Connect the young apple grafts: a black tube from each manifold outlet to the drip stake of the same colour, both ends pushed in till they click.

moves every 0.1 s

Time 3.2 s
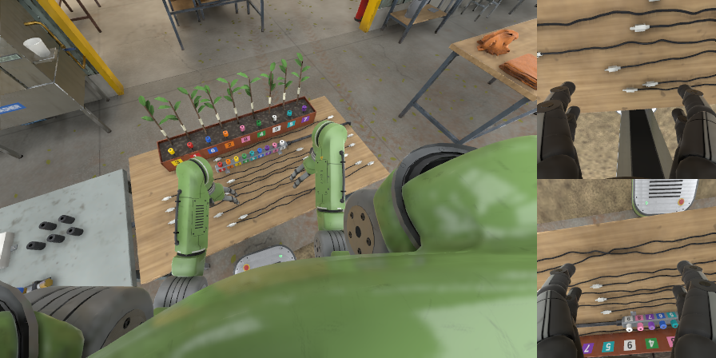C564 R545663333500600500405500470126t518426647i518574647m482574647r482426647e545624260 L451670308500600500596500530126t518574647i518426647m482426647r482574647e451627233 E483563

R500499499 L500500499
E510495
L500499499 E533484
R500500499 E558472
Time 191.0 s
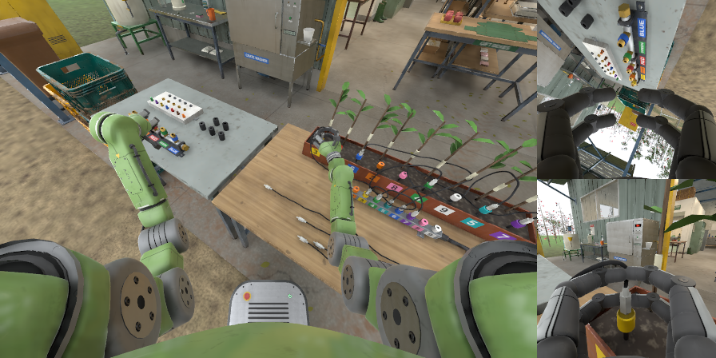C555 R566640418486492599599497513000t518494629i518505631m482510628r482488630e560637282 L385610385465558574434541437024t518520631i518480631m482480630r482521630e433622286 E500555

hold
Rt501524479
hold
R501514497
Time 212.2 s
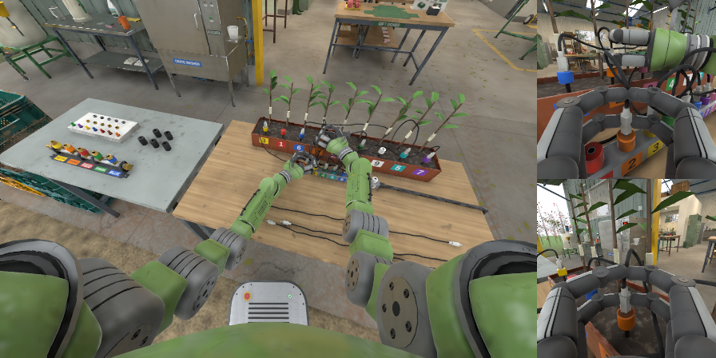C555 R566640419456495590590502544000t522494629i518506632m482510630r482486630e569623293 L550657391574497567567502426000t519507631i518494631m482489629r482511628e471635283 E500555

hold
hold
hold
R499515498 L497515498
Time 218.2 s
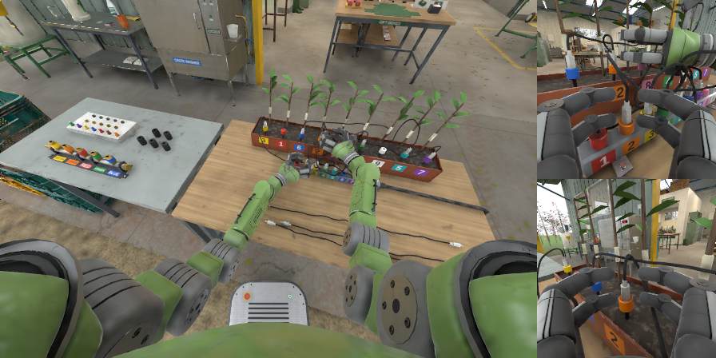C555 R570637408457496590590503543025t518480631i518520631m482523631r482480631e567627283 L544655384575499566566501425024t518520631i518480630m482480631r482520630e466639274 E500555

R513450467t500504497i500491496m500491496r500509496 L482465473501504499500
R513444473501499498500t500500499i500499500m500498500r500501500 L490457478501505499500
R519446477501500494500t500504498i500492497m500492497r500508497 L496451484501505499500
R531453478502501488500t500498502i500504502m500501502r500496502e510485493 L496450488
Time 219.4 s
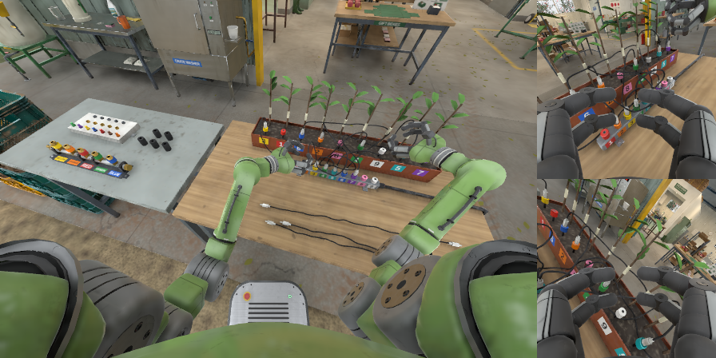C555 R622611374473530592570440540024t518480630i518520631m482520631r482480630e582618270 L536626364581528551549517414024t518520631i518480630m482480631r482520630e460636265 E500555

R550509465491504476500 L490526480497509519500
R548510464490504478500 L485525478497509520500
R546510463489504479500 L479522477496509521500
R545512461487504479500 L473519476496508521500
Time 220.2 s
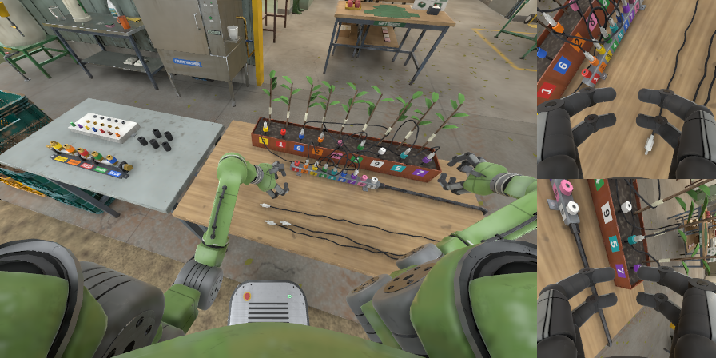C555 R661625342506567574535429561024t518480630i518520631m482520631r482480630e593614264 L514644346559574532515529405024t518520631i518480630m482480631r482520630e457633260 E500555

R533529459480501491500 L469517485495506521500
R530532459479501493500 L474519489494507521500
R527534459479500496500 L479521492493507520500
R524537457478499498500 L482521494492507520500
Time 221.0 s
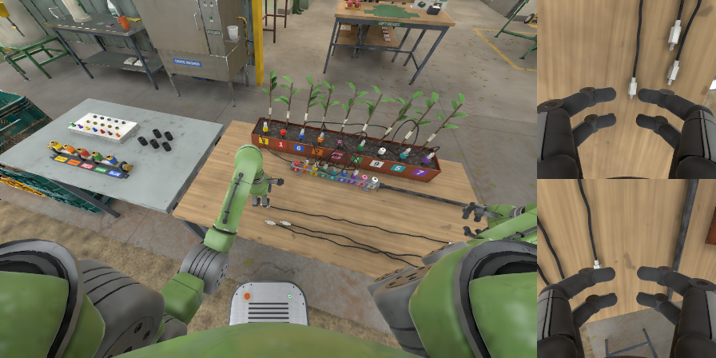C555 R681656305506598521526479594024t518480630i518520631m482520631r482480630e605609264 L497661340513599506484509402024t518520631i518480630m482480631r482520630e461626268 E500555

R507528466480495505500 L495512499494506513500
R505520472484496505500 L496508499495505510500
R502511481489497503500 L497504499497503507500
hold
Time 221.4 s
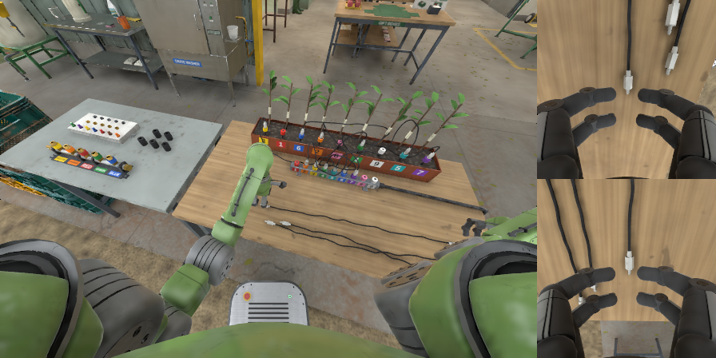C555 R683664294499600501521499598024t518480630i518520631m482520631r482480630e611605266 L496664340500600500477500403024t518520631i518480630m482480631r482520630e464623272 E500555

R498500498498500500500 L498500499
hold
L499500499500500500500
R495504502 L504504498
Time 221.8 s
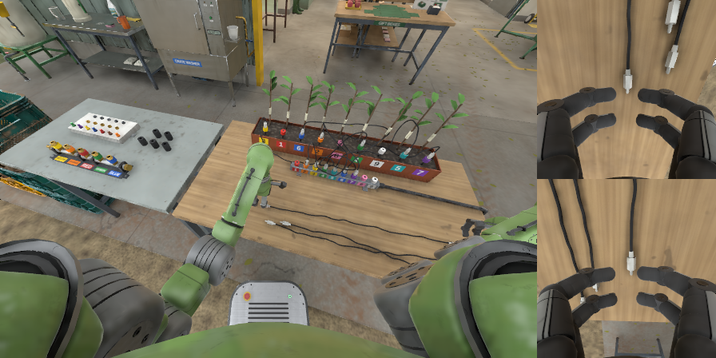C555 R683664294499600500522500598024t518480630i518520631m482520631r482480630e611605266 L496664340500600500477500403024t518520631i518480630m482480631r482520630e465623273 E500555

R488512506 L513513496
R483521508500501499500 L518522495
R483527508 L518528495501500500500
R487528505 L512528495
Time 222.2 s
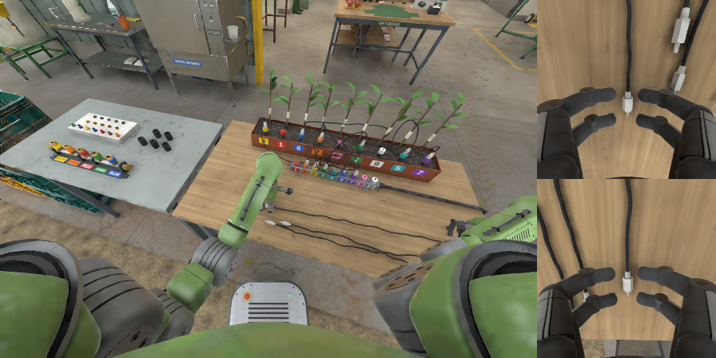C555 R677674298500600500523500597024t518480630i518520631m482520631r482480630e606611267 L503674338499600500477500403024t518520631i518480630m482480631r482520630e467627272 E500555

R493524502e496515500 L506524497e501504496
R498519499e499511500 L501519498e499502498
R500514499e501505500 L499515499e499502499
R499510499 L499510499
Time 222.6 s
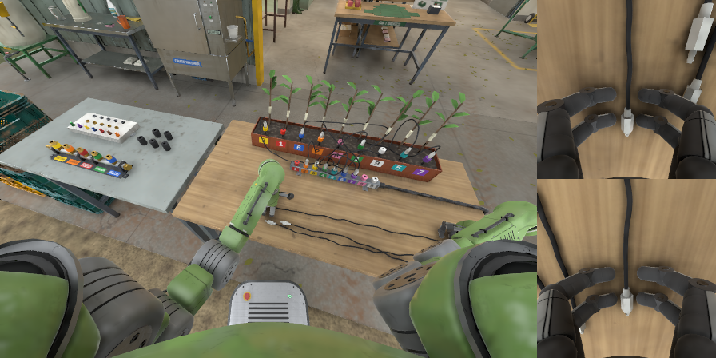C555 R676681298500600500522500597024t518480630i518520630m482520630r482480630e605614267 L504681338500600500477500403023t518520630i518481630m482480630r482520630e467628271 E500555

R499506499 L499506499
L499506499
R498505499t500502501i500498501m500498501r500502501 L499506499t500498501i500502501m500502501r500498501
Rt500505501i500496501m500495501r500504501 Lt500496501i500504501m500504501r500496501
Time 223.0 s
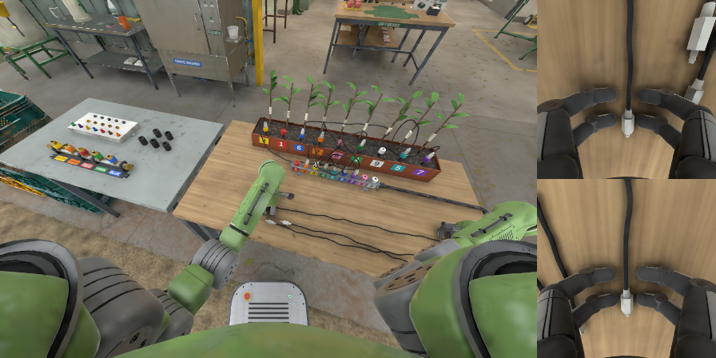C555 R677681299501600500522500597022t518481630i518519630m482519630r482481630e606614268 L504681339500600501477501403022t518519630i518481630m482481630r482520630e467628272 E500555

hold
Ri500495500m500495500r500505500 Lt500497501i500505501m500505501r500496501
Rt500502500i500495500m500495500r500505500 Lt500497501i500505501m500505501r500496501
Rm500495500 Lr500496501
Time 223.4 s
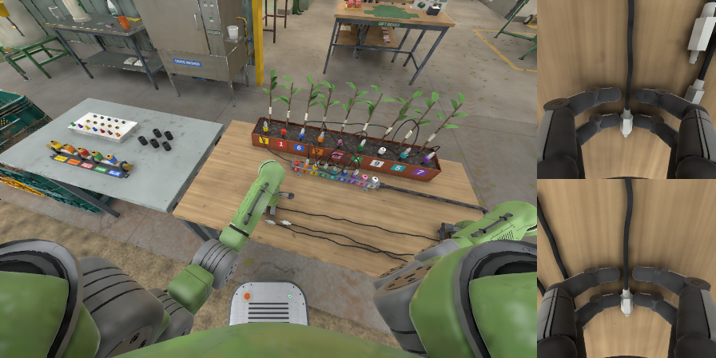C555 R677681299501600500523500597012t518486630i518514630m482514630r482485630e606614268 L504681339500600501477501403012t518515630i518487630m482485630r482515630e467628272 E500555

Rt500502501i500496501m500500501r500499501 Lt500497500i500505500m500502500r500496500
R498505499t500503501i500496501 Lt500497500i500505500m500499500r500501500
Ri500496500m500501500 Lt500497500i500505500
Rt500503500i500496500 Lt500497501i500504501
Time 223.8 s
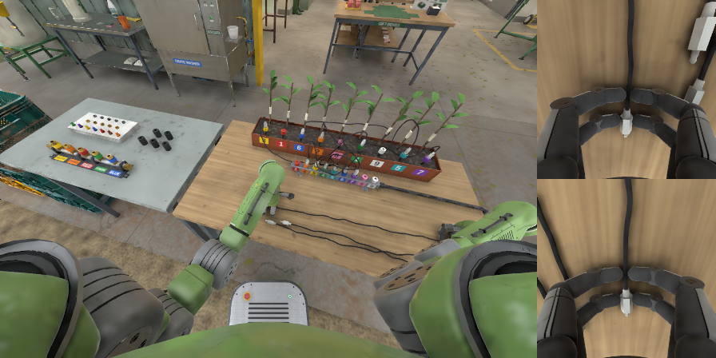C555 R677681299501600500522500597005t518489630i518510630m482514630r482485630e606614268 L504681339500600501477501403003t518511629i518492630m482485630r482515629e467628272 E500555

Rt500503500i500496500 Lt500497501i500504501
Rt500503501i500496501 Lt500497501i500504501
Rt500503501i500496501 Lt500497501i500505501
Rt500503501i500496501 Lt500497501
Rt500504500i500498500 Lt500496497i500508495m500508496r500492497
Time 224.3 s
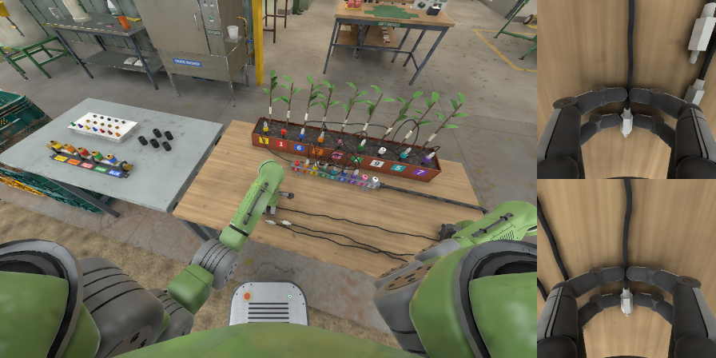C555 R677681299500600500522500597001t518491631i518508631m482515630r482484631e606614268 L504681339501600501477501403001t518510631i518493631m482485630r482516630e467628272 E500555

Rt500509494i500485491m500485492r500515492 Lt500486490i500522483m500523485r500477486
R498506499500500500500t500518486i500472477m500472479r500529479 Lt500478481i500532468m500533472r500467472
Rt500524477i500465463m500465467r500536466 Lt500476480i500534466m500534469r500466470
R498503499t500523479i500465465m500467470r500535468 L498503498m500534470r500468472
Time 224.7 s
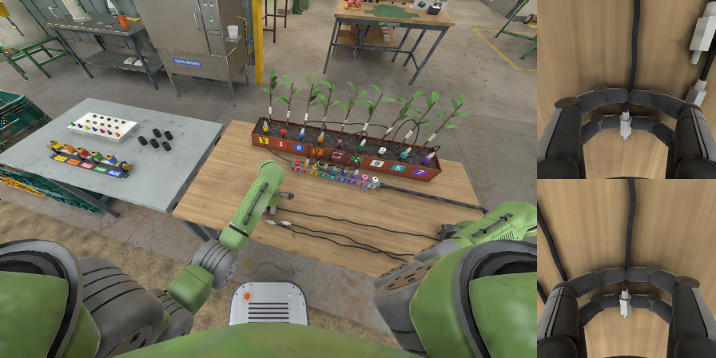C555 R677682299500600500523500597000t518493628i518507628m482511627r482487628e606614267 L504682339500600501477501403000t518508627i518495627m482487628r482511626e467628271 E500555

R498497498t500522481i500466467m500468474r500535470 L498497498t501477483i500533469m500534472r500469475
R498489498 L498489498
R498481499t501522482i500465468r500535470 L499482498
R498480499i500466468 L499481498i500533468
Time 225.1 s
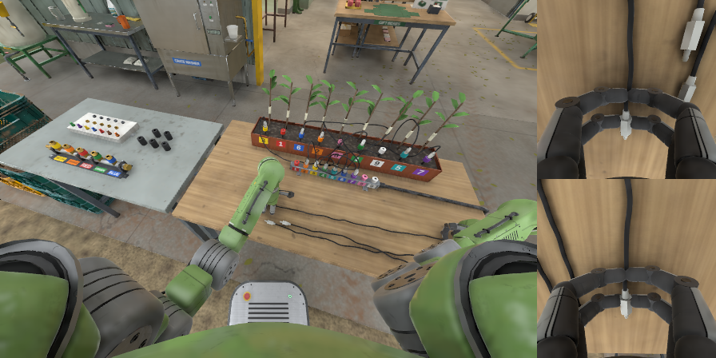C555 R676677298500600500522500597000t519493629i518506629m482511627r482487629e605614267 L503677338500600500477500403000t519507628i518495629m482488628r482512627e466627271 E500555

R498487499i500466467m500467473 L499488498
L499495500
Rt499523481
hold
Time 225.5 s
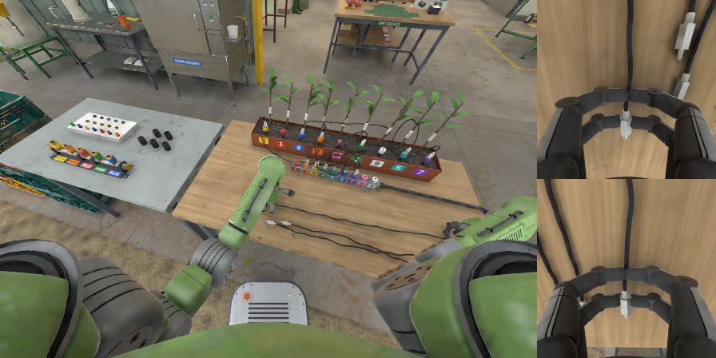C555 R676675298500600500523500597000t519493629i518506629m482511627r482487629e605613267 L504675338500600500477500403000t519507628i518495629m482488628r482512627e467625271 E500555

hold
Rt499523479m500467472 Lm500534471
R498498498i500465465 L498500498
hold
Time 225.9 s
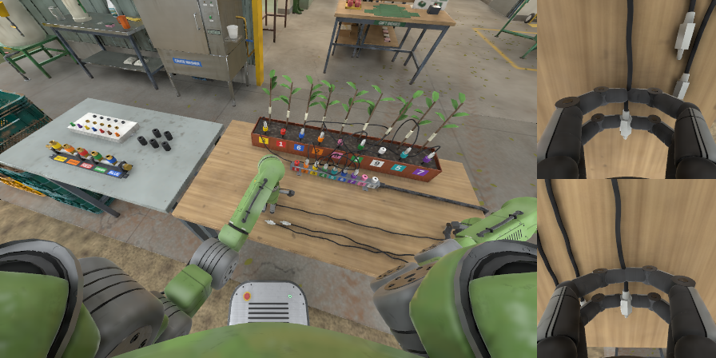C555 R676675298500600500522500597000t517495628i518503628m482511627r482488628e605613267 L503675338500600500477500403000t519507628i518495629m482488628r482512627e467625271 E500555

R499498499t501522482i500468468
Ri500468467
Rm500466471r500533472
Rt500522481m500466470
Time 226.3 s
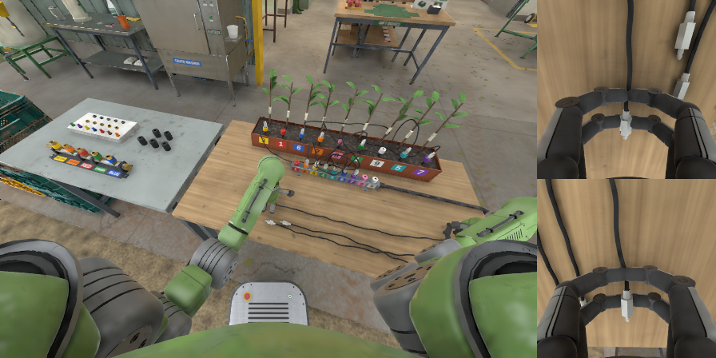C555 R676675298500600500523500597000t519495629i518504629m482511628r482489627e605613267 L503675338500600500477500403000t519507628i518495629m482488628r482512627e467625271 E500555

Lr500468474
R498493498t500522480 L499493498
R495479497 L502479497
R490467490501501500500i500467465 L507467492500499498500
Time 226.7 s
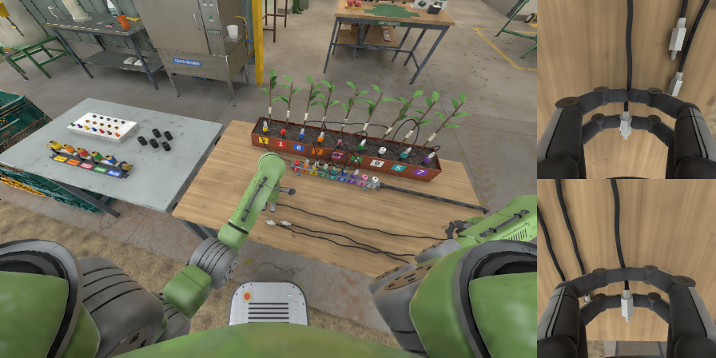C555 R675669297501600500523500597000t518494630i518505630m482511628r482489627e604612266 L504670337500600500477501403000t519507628i518495629m482488628r482512627e467624271 E500555

R483468475503502500500i500466464r500534472 L514465482500498493500
R481473474508505499500t501524478i500466463m500465470 L521470477501496486500
R485475498514509497500r500534471 L529476482502494480500
R492475527520512496500 L534479492503493476500
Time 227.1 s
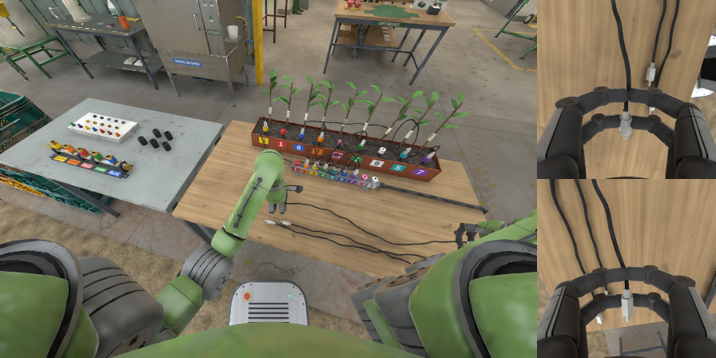C555 R669658295505599515531484594000t518494630i518504630m482512629r482489628e596614260 L515658331522598504485507401000t519507628i518495629m482488628r482512627e465621267 E500555

R496475544522513497500m500465469 L536479501503493475500
R498473549523513498500m500465468 L536477507503493474500
R498468549524513499500 L533474513503493474500
R495465547525512501500 L530471519503493474500
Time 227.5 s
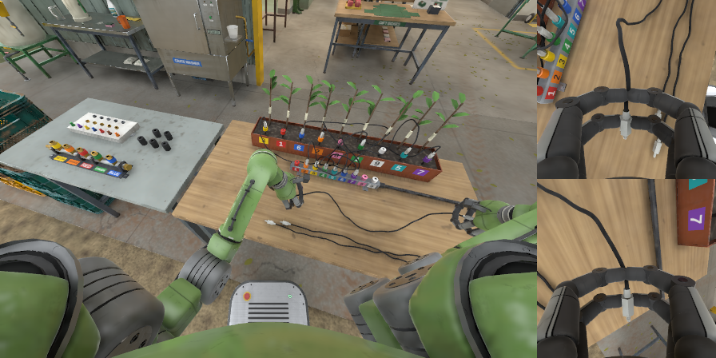C555 R668646315513589544547455576000t518494630i518504630m482512629r482489628e592614259 L531647334554584511499514401000t519507628i518495629m482488628r482512627e463624264 E500555

R492462546525511503500 L526469527504492474500
R489461545525511504500 L522469535505490474500i500533467
R486460545525510506500 L517469543505489475500t499478481
R483461545525509507500 L512468548505488476500
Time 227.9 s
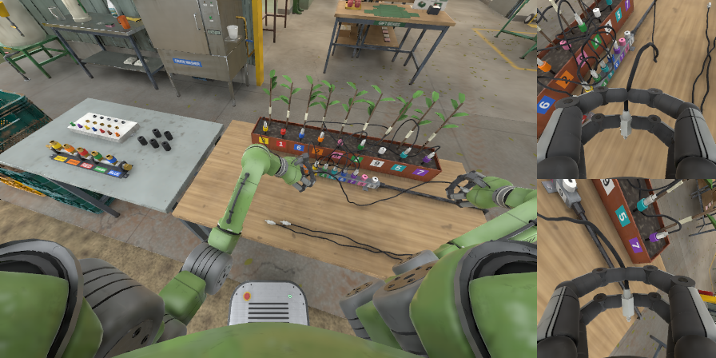C555 R664630335516570570561437549000t518494630i518504630m482512629r482489628e590614261 L541634350577559524518517403000t518508629i518494630m482488628r482512627e463625268 E500555

R479462545525508509500 L509466550505487476500t500477481
R475464544524507511500 L506465549506486477500i500534465
R470468543523506513500 L502466547506486477500i500533466
R466473542522505515500 L499468546506485477500
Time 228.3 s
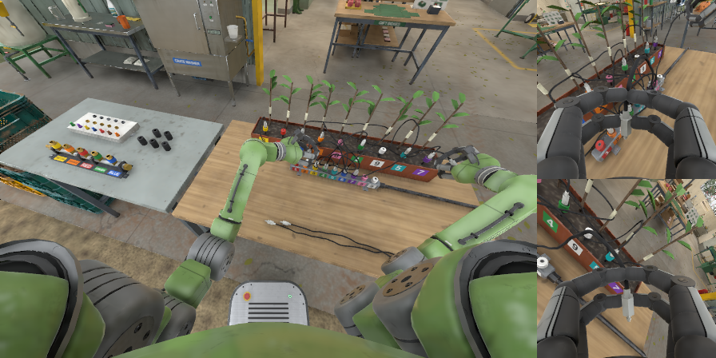C555 R654615355515546587575437520000t518494630i518504630m482512629r482490628e584616263 L544619370585530542540513409000t517506629i518494631m482488628r482512627e464625275 E500555

R462478542521504517500 L497471545505484478500i500535463m500534470r500467473
R459482543520504518500 L495482543504484479500t501477479m500535469
R456485542519504519500 L493506538503486481500i500536462
R454488540518503519500 L492533529502489485500
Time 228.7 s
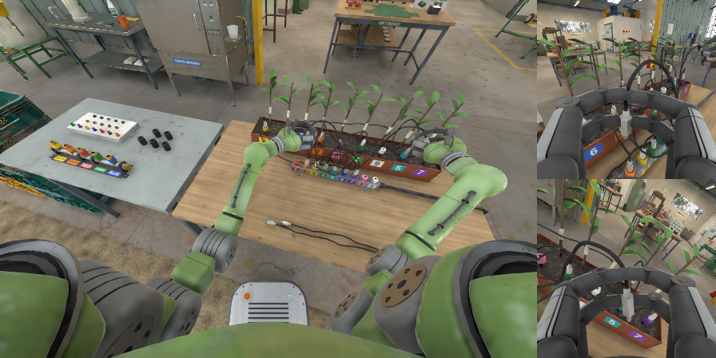C555 R636608373512524596590457500000t518494630i518504630m482512629r482490628e577620265 L543615388580505559559503420000t517506629i518494631m482488629r482512627e465627279 E500555

R451489537518503520500 L493552517501492491500
R451491535517503520500 L495559507501495496500
R451492531516502519500 L495559503501497499500
R454494526515501518500 L495552503500497500500
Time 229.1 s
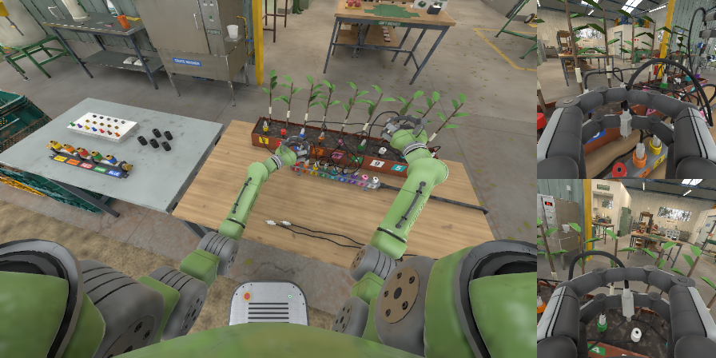C555 R617604388511505599598485490000t518494630i518504630m482512629r482490628e568623265 L541639392577500564564500423000t517507629i518494631m482488629r482512627e465634279 E500555

R461496519512501515500 L495541504500496500500
R472497512508501510500 L496529503500497501500
R486498505504500504500 L497514501500498501500
R496498500502500501500 L498503500
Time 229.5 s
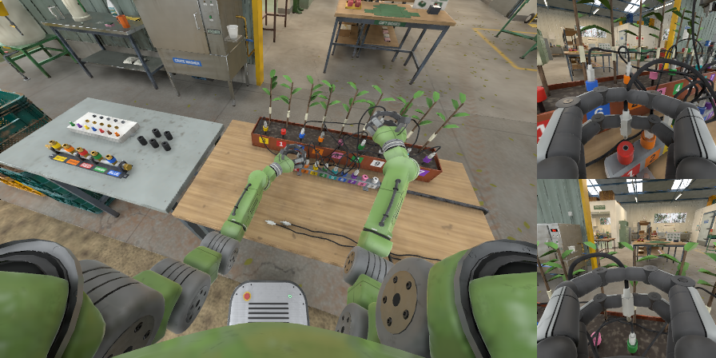C555 R608603393512497599599498488000t518494630i518504630m482512629r482490628e563625265 L539649393574500567567500426000t517506629i518494631m482488629r482512627e466636279 E500555

hold
hold
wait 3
L500498499
hold
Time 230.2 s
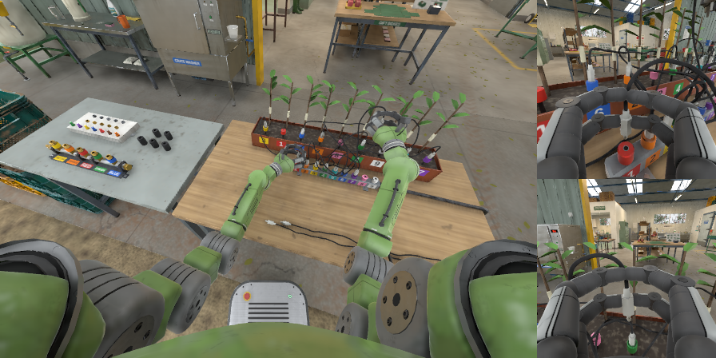C555 R608603393512496599599498487000t518494630i518504630m482512629r482490628e563625265 L540649393574500567567500426000t517506629i518494631m482488629r482512627e466636280 E500555

hold
hold
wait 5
L499500499
L499504499501500499500
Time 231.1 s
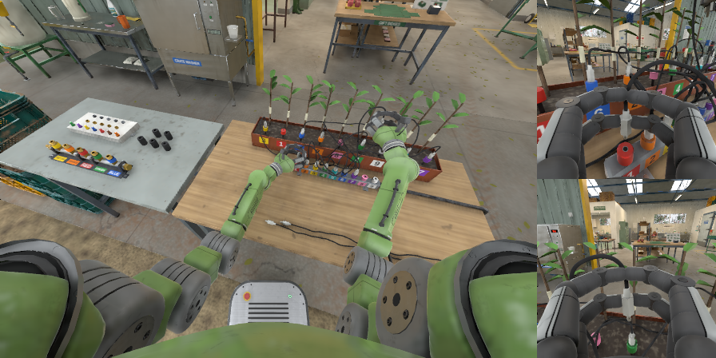C555 R608603393512496599599498487000t518494630i518504630m482512629r482490628e563625265 L540649393574500567567500426000t517507629i518494631m482488629r482512627e466635280 E500555

L498508498
L498510498501500499500
L498509499501500500500
L499507499
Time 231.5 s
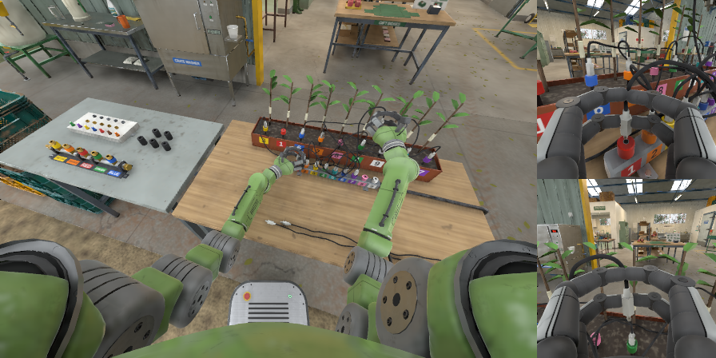C555 R608603393512496599599498487000t518494630i518504630m482512629r482490627e563625265 L539653393574499567567501426000t517507629i518494631m482488629r482512627e466636280 E500555

L499507498
L499507498
L498508498
L497510498r500466472
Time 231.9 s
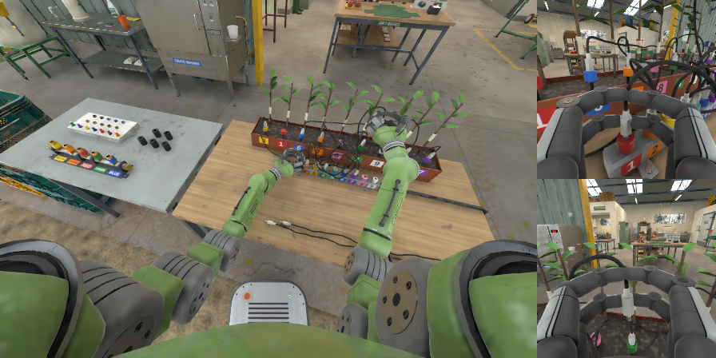C555 R608603393512496599599498487000t518494630i518504630m482512629r482490627e563625266 L539656393574498567567501426000t517507629i518494631m482488629r482511627e466636282 E500555

L497512498
hold
hold
hold
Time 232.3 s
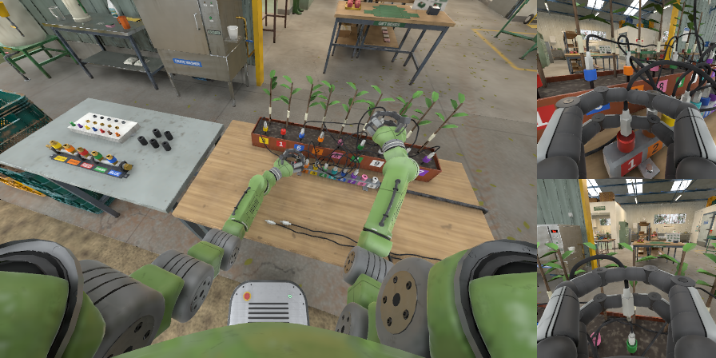C555 R608603393512496599599498487000t518494630i518504630m482512629r482490627e563625266 L539656394574498567567501426000t517507629i518494631m482488629r482511627e467636283 E500555

L498510498
L497515497
L497519496r500467473
L496519496
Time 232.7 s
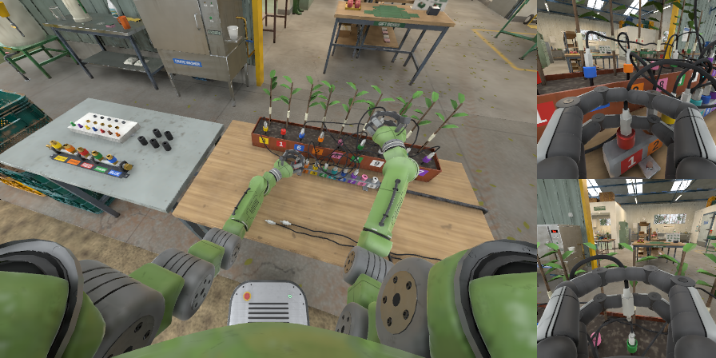C555 R608603393512496599599498487000t518494630i518504630m482512629r482490627e564625266 L540658394574497567567502426000t517507629i518494631m482488629r482511627e467635284 E500555

L497515497
R499500501
hold
hold
L497510497
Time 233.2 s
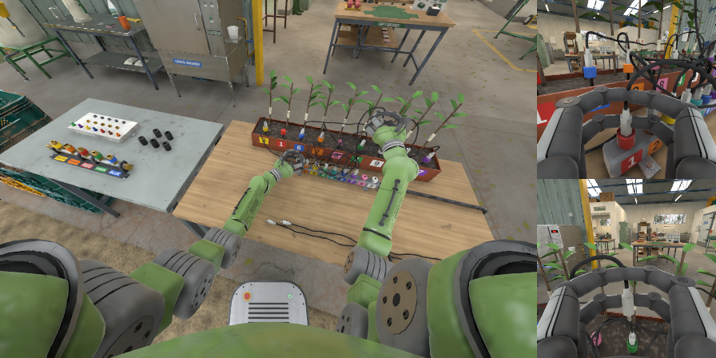C555 R608603393512496599599498487000t518494630i518504630m482512629r482490627e564625267 L540658394574498567567502426000t517507629i518494631m482488629r482511627e467635284 E500555

L497504498
L498499498
L498495498
L498495498
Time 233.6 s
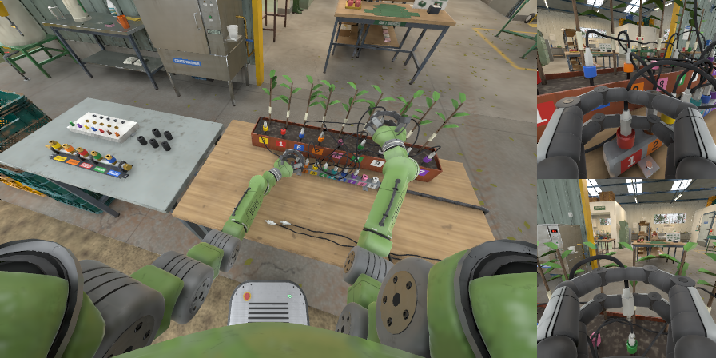C555 R607603393512496599599499487000t518494630i518504630m482512629r482490627e563625265 L539657393574499567567501426000t517507629i518494631m482488629r482511627e466636281 E500555

hold
hold
Lr500467472
L498496499t502479482i500533467m500532472r500470476
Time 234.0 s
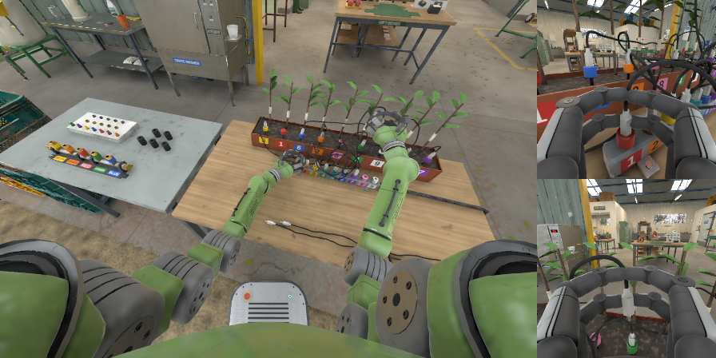C555 R607603392512496599599498487000t518494630i518504630m482512629r482490627e563625265 L539657392574499567567501426000t517507629i518494631m482488629r482511627e466636280 E500555

L498499499t501491492i500518485m500519487r500483490
L498500499t501507499i500495497m500500498r500501500
Rr500533472 Lt501513501i500486500m500492501r500509503
L499500499t501514501i500483500m500491500r500510503
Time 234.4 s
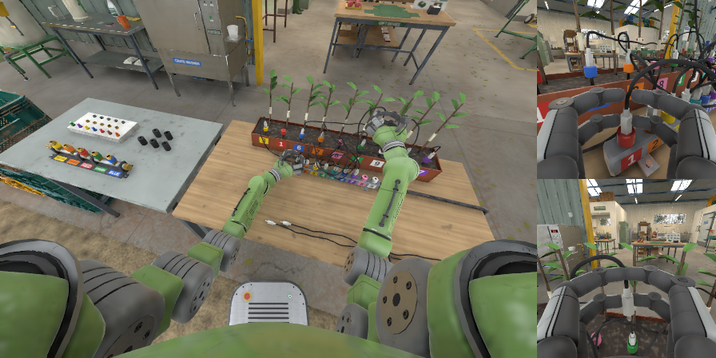C555 R607603393512496599599498487000t518494630i518504630m482512629r482490627e563625265 L539657393574499567567501426012t518515629i518487629m482485630r482516629e466636281 E500555

Lt501512502m500491501r500509503
Lt500504501i500495501m500496501r500504501
Lt500499500m500500501r500500499
Lt500497500i500501500m500501500r500498499
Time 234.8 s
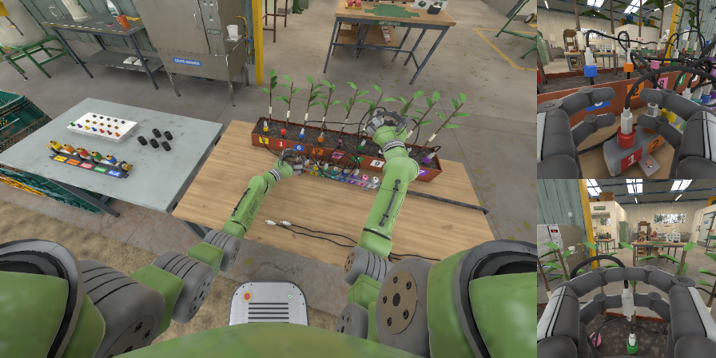C555 R607603393512496599599498487000t518494630i518504630m482512629r482490627e563625265 L539658393574499567567501426026t518521630i518479631m482479631r482521630e466636281 E500555

Li500501500
hold
hold
R499499500 L487495488
R499499501 L476488477
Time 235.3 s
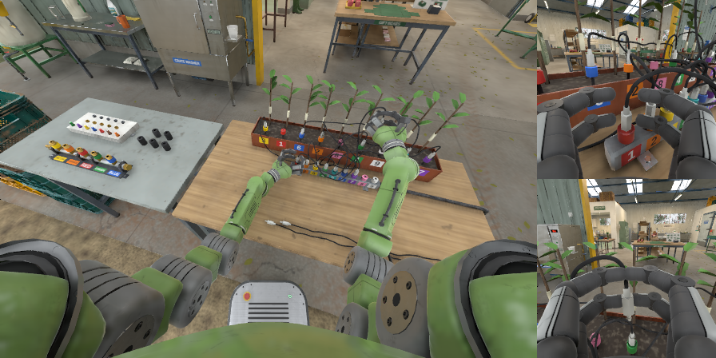C555 R607603393512496599599499488000t518494630i518504630m482512629r482490627e563625265 L536657390574499567567501426024t519520631i518480631m482480631r482520630e465637279 E500555

L475473471501502499500
R498498500 L481455471502504498500
L487443476501505499500
R499500502 L491439482501504500500
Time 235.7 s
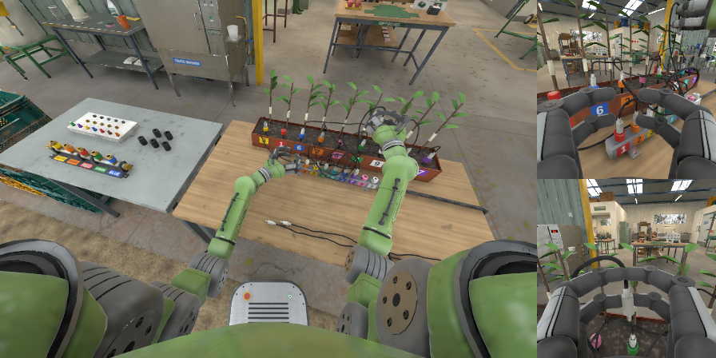C555 R608603394512496599599498488000t518494630i518504630m482512629r482490627e564625266 L530641380577498564564501423024t519520631i518480631m482480631r482520630e459640267 E500555

R499500502500499501500 L488437490501501502500
R499500502 L482440495502498505500
R499499501 L472453504505496512500
R499499501499500500500 L464471512509494518500
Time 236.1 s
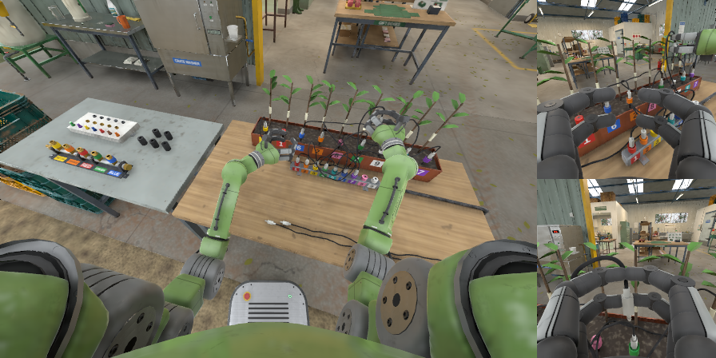C555 R607603395511496599599499488000t518494630i518504630m482512629r482490627e564625267 L520617380575504566565513425024t519520631i518480631m482480631r482520630e457636265 E500555

R499499501 L460489517510494523500
R499499502 L460500517509495525500
R499499502 L459508517508496525500
R499499501 L458512515508497526500
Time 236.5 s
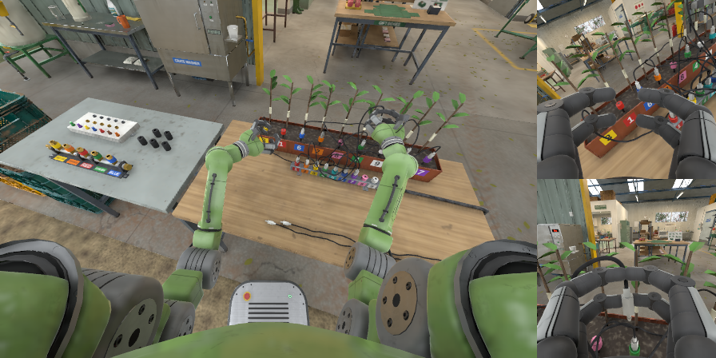C555 R607603396511497599599499489000t518494630i518504630m482512629r482490627e564624268 L503618387566520572559545433024t519520631i518480631m482480631r482520630e455634269 E500555

R499500501 L457514513507497526500
R499500501 L454512512506497526500
R499500501 L451511511505497526500
R499499501499499500500 L448510511504497527500
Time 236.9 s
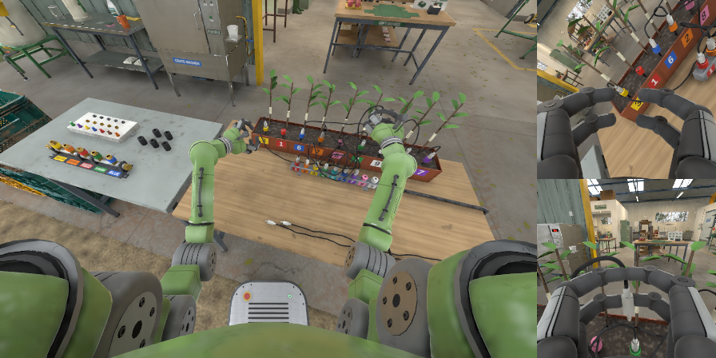C555 R607604397511497599599499489000t518494630i518504630m482512629r482490627e565624268 L483624393553536577540570440024t519520631i518480631m482480631r482520630e452632273 E500555

R499499501 L445508509503497527500
R500499501 L443506507503497527500
R499500501 L440502505503497526500
R499500500 L439499503502497527500
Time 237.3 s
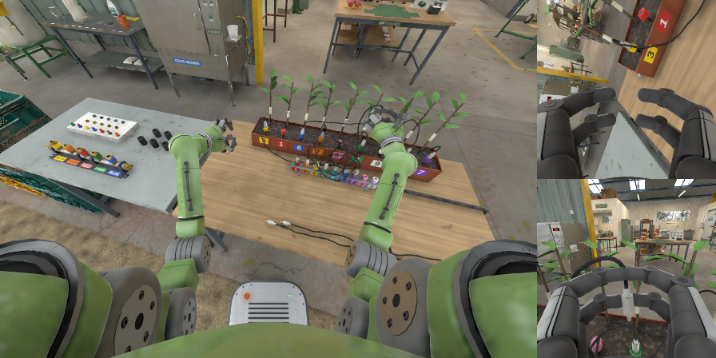C555 R607604398511498599599499489000t519494630i518504630m482512629r482490627e565623269 L459627396533549581512583445024t519520631i518480631m482480631r482520630e448630276 E500555

R499501500 L438496500501497527500
R500500500 L439494498501497527500
R500500501499500501500 L439492496501498527500
L440489495500498527500
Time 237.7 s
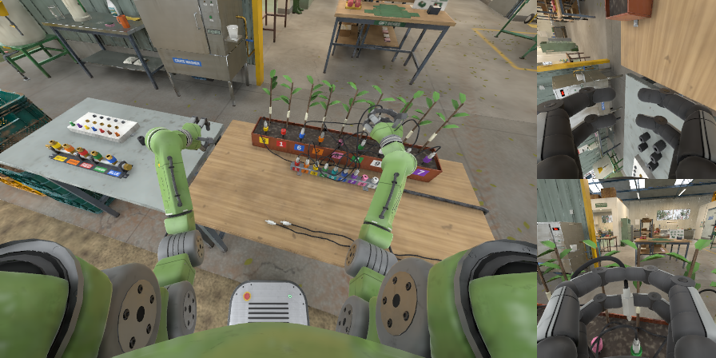C555 R607604398510499599599500490000t519494630i518504630m482512629r482490627e565623270 L432625395510556582481582446024t519520631i518480631m482480631r482520630e443628279 E500555

R499500500 L441486493498498527500
R499500500 L442484491497499527500
R500500501 L443482488497499527500
L444481487496499527500
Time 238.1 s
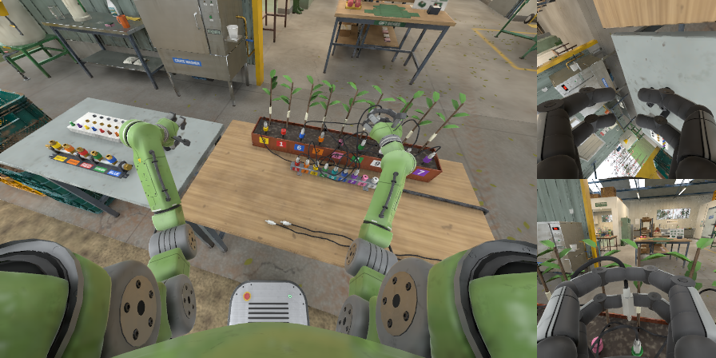C555 R607605399511499599599500489000t519494630i518504630m482512629r482490627e566623270 L407618392487559580452567443024t519520631i518480631m482480631r482520630e438625281 E500555

R500500500 L447480485495498525500
R500500500499499500500 L451480485494498523500
R500500500 L460483486494499519500
R500499500 L471487489496499514500
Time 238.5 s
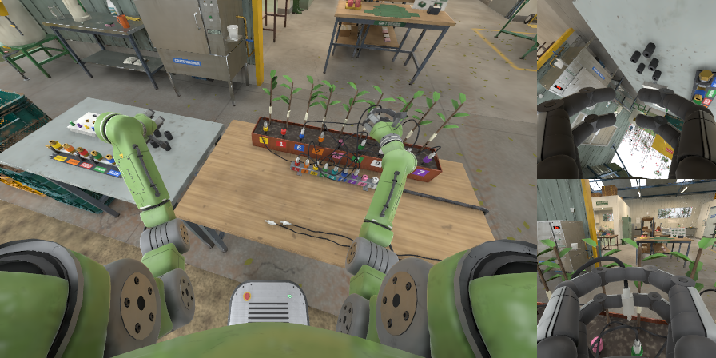C555 R607605400510500600600500490000t519494630i518504630m482512629r482490627e566623271 L388611386468558575435544438024t519520631i518480631m482480631r482520630e434622284 E500555

L484493492498499508500
L495496496499499503500
hold
L501499500
